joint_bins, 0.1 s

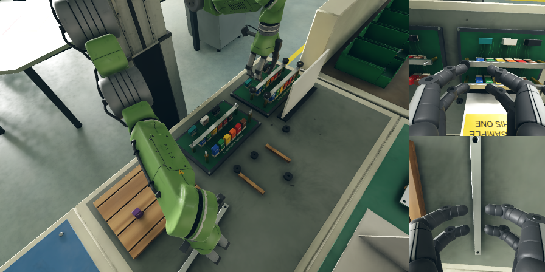R joints 16 22 15 56 142 114 119, 559 -340 882, 0 0 -100, 99 12 0, 24, tips 18 -20 131, 18 20 130, -18 20 130, -18 -20 130. L joints -5 -44 68 87 57 -144 -28, 360 175 986, 0 0 -100, 0 100 0, 32, tips 18 24 147, 18 -24 147, -18 -24 147, -18 24 147. Torso joints 835. Base. Camera 661 -378 1492, -43 37 -82, 73 68 -7

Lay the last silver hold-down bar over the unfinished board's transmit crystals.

128 129 125 126 131 123 131 48 128 128 128 128 128 128 128 128 128 128 128 128 128 127 128 129 128 128 128 63 128 128 128 128 128 128 128 128 128 128 128 128 128 128 128 128
